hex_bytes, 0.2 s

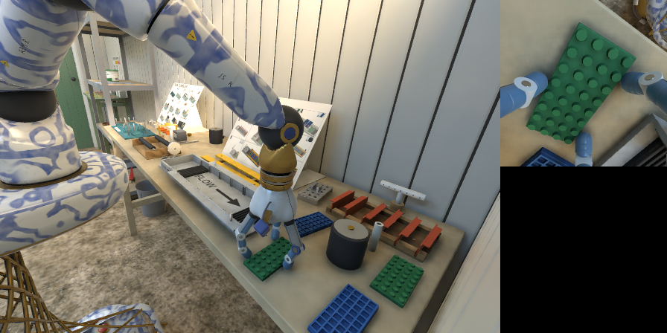R 55 333 370, 1 100 0, -67 1 74, 75, tips 0 -45 147, 39 23 147, -40 23 147. Base. Camera 348, 2 38 93, 100 -4 0

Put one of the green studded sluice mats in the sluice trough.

80080080080080080095A8008837E876D7A97E889A7A87E7800800800
